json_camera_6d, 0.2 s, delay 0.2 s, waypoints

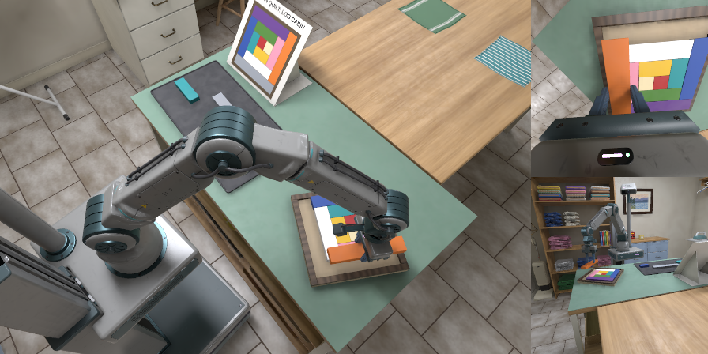R 246 181 884, 0 51 86, -17 -85 50, 39. Base. Camera 973, 1 -51 -86
{"arm": {"position": [0.246, 0.181, 0.884], "rotation": [-0.985, 0.145, -0.090, -0.171, -0.848, 0.502], "gripper": 0.039}, "base": [0.000, 0.000, 0.000]}

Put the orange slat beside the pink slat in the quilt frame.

{"arm": {"position": [0.258, 0.214, 0.922], "rotation": [-0.985, 0.145, -0.089, -0.170, -0.848, 0.502], "gripper": 0.034}, "base": [0.000, 0.000, 0.001]}
